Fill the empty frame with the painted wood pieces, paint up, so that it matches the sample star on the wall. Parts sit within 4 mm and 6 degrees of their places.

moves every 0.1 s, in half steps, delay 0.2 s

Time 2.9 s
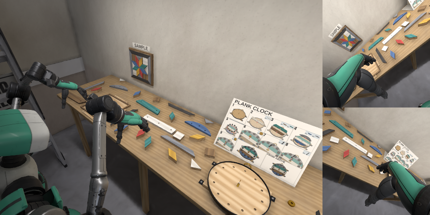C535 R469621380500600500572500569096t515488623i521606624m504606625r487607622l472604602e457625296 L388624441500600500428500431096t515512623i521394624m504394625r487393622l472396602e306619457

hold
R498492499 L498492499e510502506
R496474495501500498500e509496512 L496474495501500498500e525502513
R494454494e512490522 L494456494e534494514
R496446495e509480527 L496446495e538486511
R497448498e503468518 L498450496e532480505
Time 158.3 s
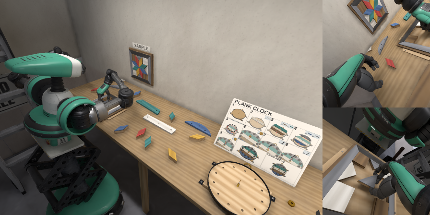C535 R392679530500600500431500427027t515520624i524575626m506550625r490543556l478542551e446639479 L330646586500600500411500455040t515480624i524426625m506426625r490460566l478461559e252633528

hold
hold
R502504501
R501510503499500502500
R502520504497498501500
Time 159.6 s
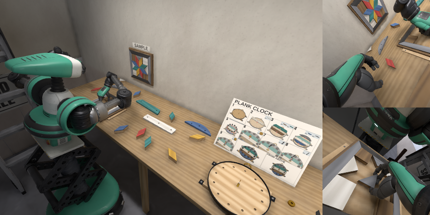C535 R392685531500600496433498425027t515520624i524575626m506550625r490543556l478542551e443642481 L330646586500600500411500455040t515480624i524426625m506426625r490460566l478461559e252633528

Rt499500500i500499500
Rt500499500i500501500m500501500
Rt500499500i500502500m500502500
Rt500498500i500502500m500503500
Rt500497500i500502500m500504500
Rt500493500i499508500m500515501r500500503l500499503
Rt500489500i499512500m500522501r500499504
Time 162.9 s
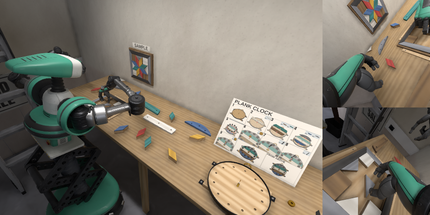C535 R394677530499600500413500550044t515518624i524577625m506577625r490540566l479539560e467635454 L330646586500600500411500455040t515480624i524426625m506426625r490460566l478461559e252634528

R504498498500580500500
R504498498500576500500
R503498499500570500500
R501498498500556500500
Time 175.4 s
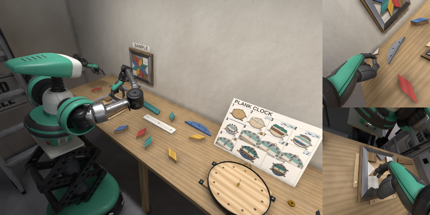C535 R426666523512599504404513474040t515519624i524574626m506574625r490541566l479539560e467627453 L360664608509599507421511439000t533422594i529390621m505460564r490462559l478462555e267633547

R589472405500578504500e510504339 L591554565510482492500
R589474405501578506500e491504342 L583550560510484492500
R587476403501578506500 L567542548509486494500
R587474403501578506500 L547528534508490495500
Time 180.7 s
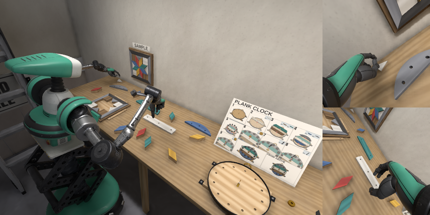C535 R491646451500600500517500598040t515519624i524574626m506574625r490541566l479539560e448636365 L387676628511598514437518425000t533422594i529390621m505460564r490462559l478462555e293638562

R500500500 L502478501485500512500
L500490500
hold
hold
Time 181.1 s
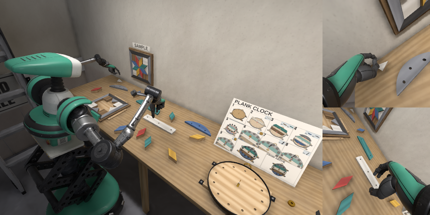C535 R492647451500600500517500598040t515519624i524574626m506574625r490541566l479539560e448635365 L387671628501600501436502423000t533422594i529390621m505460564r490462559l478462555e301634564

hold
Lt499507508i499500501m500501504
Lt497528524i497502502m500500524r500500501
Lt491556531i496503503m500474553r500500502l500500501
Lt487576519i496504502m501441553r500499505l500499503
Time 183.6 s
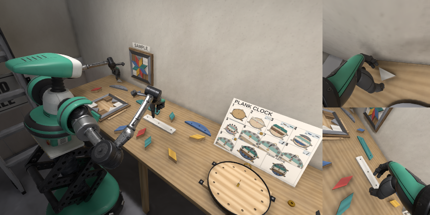C535 R492647451500600500517500598040t515519624i524574626m506574625r490541566l479539560e448636365 L395680640500600500502500400058t515489624i524416626m506417625r490460566l479461559e325634565

Lm500498500r500500501
hold
Lt500501500
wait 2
L499504502500498500500
L501510503
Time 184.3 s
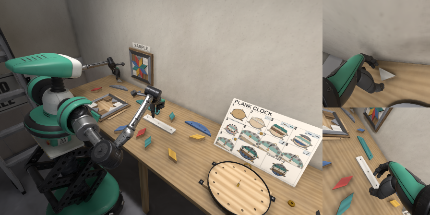C535 R491647451500600500517500598040t515519624i524574626m506574625r490541566l479539560e448636365 L394680640500600500502500400058t515490624i524417626m506417625r490460566l479461560e325634565

L502518504498498499500
L502524504498498499500
L501526503
L499524502t500497500i500502500m500503500
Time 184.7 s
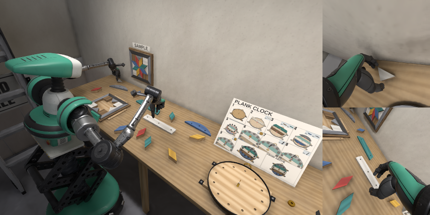C535 R492647451500600500517500598040t515519624i524574626m506574625r490541566l479539560e448636365 L395683640500600500503500400058t515490624i524417626m506417625r490460566l479461560e326635565

L500518500t500495500i500505500m500505500
L500512500m500505500
Lt500496500i500505500m500505500
Lt500496500i500505500m500505500
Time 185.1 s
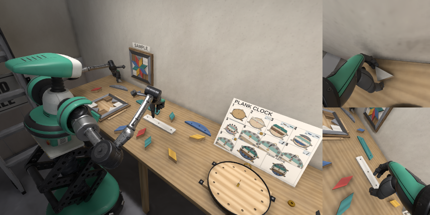C535 R491647451500600500517500598040t515519624i524574626m506574625r490541566l479539560e448636365 L395687641500600499504499400051t515486624i524420626m506420626r490460566l479461560e327637565

Lt500496500i500506500m500505500
Lt500496500i500506500m500505500
Lt500501500i500501500m500506500
L500500500m500506500
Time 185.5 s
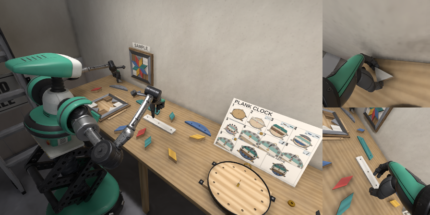C535 R492647451500600500517500598040t515519624i524574626m506574625r490541566l479539560e448636365 L395688641500600500504500400042t515483625i524426626m506426626r490460566l479461560e327637565

Lm500506500
Lm500506500
Lm500506500
Lm500506500
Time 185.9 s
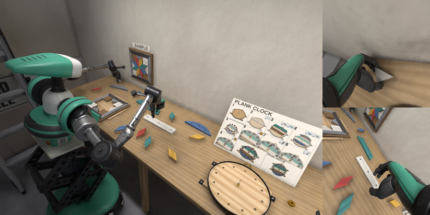C535 R492647451500600500517500598040t515519624i524574626m506574625r490541566l479539560e448636365 L395688641500600500504500400041t515485625i524426626m506433626r490460566l479461560e327637565

Lm500507499
Lm500507499
Lm501507499
Lm501506500
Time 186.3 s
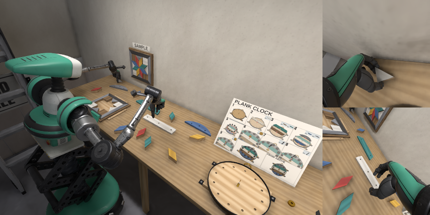C535 R492647451500600500517500598040t515519624i524574626m506574625r490541566l479539560e448636365 L395688641500600500504500400037t515485625i524426626m506440626r490460566l479461560e327637565

Lm500505500
Lt500495499i499503499m500501499
Lt500490499i499505499m500501498r500500498l500500499
Lt501486498i499507499m500502498r500500497l500500497
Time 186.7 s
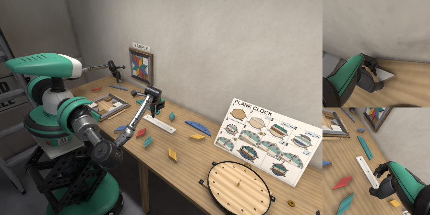C535 R492647451500600500517500598040t515519624i524574626m506574625r490541566l479539560e448636365 L395688641500600500504500400034t515485625i524426626m506447626r490460566l479461560e327637565

L500498500t500490499i499506499r500500497l501500497
L500492500t500492499i499507499r500500497l501499497
L500482500m500501500r500500497
L498464499r500500497l500500498
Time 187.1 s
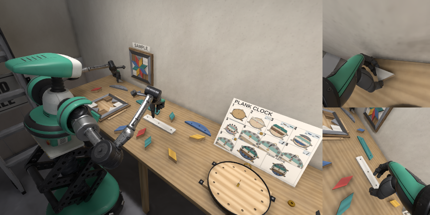C535 R492647451500600500517500598040t515519624i524574626m506574625r490541566l479539560e448636365 L395688641500600499504499400031t515482624i524426626m506447624r490460563l479461557e327637565

L498448499r500500497l500500498
L498436499
L500436500r500499498l500499498
L500448500502500501500
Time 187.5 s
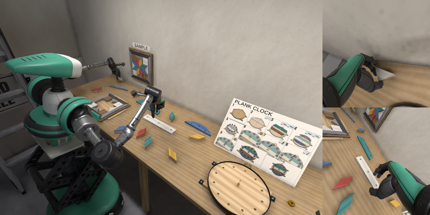C535 R491647451500600500517500598040t515519624i524574626m506574625r490541566l479539560e448636365 L395680641500600500504500400031t515482624i524426626m506447625r490460559l479460554e327635565

L500468500
L500484500r500499499l500499499e501486498
hold
hold
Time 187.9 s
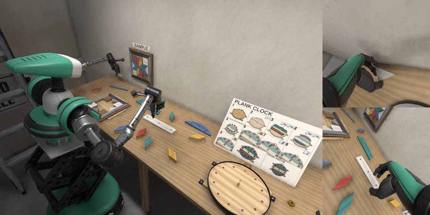C535 R492647451500600500517500598040t515519624i524574626m506574625r490541566l479539560e448636365 L395670641500600500504500400031t515482624i524426626m506447625r490459558l478459553e327631565

Lr499499499
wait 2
B498498500
B494492500
B487483500
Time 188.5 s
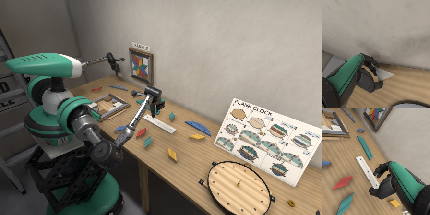C535 R492647451500600500517500598040t515519624i524574626m506574625r490541566l479539560e448636365 L395670641500600500504500400031t515482624i524426626m506447625r490458557l478458552e327630565

B480474499
B474468499
B471464499
B470462499
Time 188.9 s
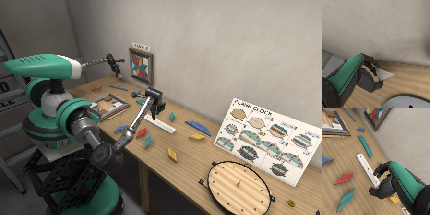C535 R493647444500600500517500598040t515519624i524574626m506574625r490541566l479539560e450636357 L396671634500600500504500400031t515482624i524426626m506447625r490458557l478458552e329630557

B471463499
B475468499
B480474499
B486482500
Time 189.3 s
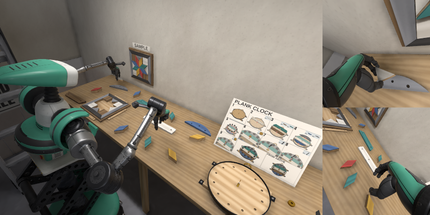C535 R497647424500600501518500598040t515519624i524574626m506574625r490541566l479539560e453636338 L401670613500600500503500400031t515482624i524426626m506447625r490458557l478458552e334630538

Lm500499500r500499500
R499498506498500499500
hold
hold
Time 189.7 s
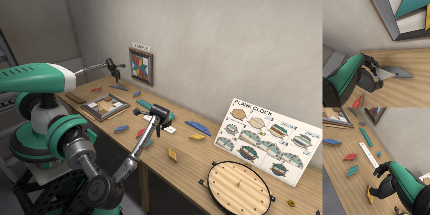C535 R499647413499600501518499598040t515519624i524574626m506574625r490541566l479539560e455636328 L403669603500600501503501400031t515482624i524426626m506447625r490458557l478458552e336630528

hold
hold
hold
hold
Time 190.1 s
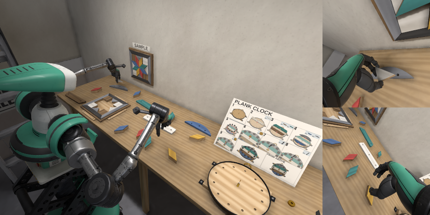C535 R499647414500600500518500598040t515519624i524574626m506574625r490541566l479539560e455636328 L403670604500600500503500400031t515482624i524426626m506447624r490457557l478458552e336630528

L498500492500508500500
L497498477500520500500
L493498458500538500500
L492500441500552500500
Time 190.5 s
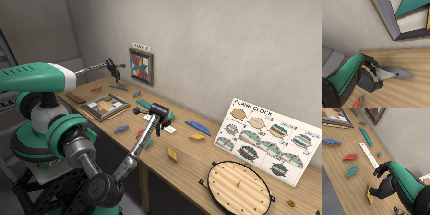C535 R499647414500600500518500598040t515519624i524574626m506574625r490541566l479539560e455636328 L403670604500600500501500400031t515482624i524426626m506447624r490457557l478458552e335630529

L488500427498566499500
L487500417498574499500t500491499i499508499r500500499l500500499
L487498414498578499500t500489498i499509498m500501500e416506488
L488500413498578499500e427502486
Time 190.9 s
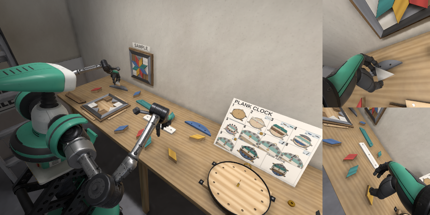C535 R499647414500600500518500598040t515519624i524574626m506574625r490541566l479539560e455636328 L402670592499600501467501406031t515482624i524426626m506447624r490457557l478458552e319632529

L488502413498578499500t501488498i498511498m500503500
L488506413498578499500
L488508413498580499500
L488512413497580501500
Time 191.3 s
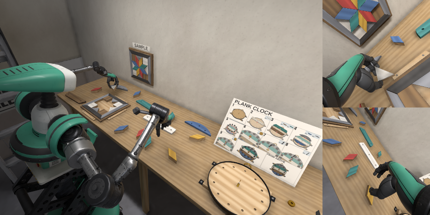C535 R499647414500600500518500598040t515519624i524574626m506574625r490541566l479539560e455636328 L399671574500600501422500437030t515481624i525426625m506447625r490457556l478458551e303634527

L488516413497578501500
L490520414498578499500
L490522414498578499500e497506498
L489520416498578499500e502504501
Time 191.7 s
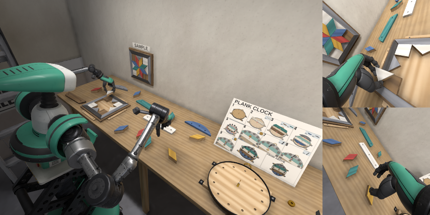C535 R499646414500600500518500598040t515519624i524574626m506574625r490541566l479539560e455636328 L397673556500600501401500488029t515482624i524427626m506448625r490457556l478458551e297636524

L490518421497572501500
L491518431497562501500
L494512449497546501500
L495506466500530500500
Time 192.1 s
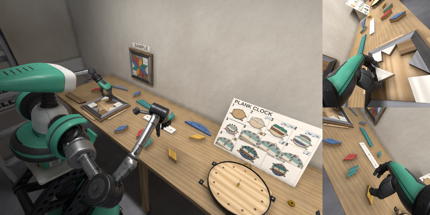C535 R499647414500600500518500598040t515519624i524574626m506574625r490541566l479539560e455636328 L395677539500600501409500541029t515482624i524427626m506448625r490457556l478458551e296638524

L499502483500516500500t501489499i498509499m500501500
Lt501491499m500499500
hold
Li499509498
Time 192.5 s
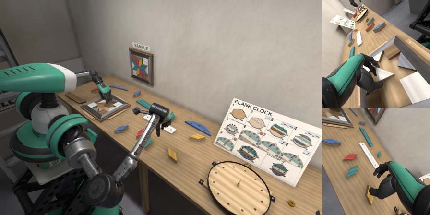C535 R499646414500600500518500598040t515519624i524574626m506574625r490541566l479539560e455636328 L394679531500600501422500562030t515482624i524426626m506448625r490457556l478458551e298639525

Lt500491499m500501500
hold
hold
hold
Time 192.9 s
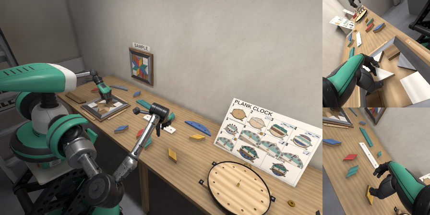C535 R499647414500600500518500598040t515519624i524574626m506574625r490541566l479539560e455636328 L394679531500600500422500562030t515482624i524427626m506447625r490457556l478458551e299639525

hold
L499500497
hold
L501500498
hold
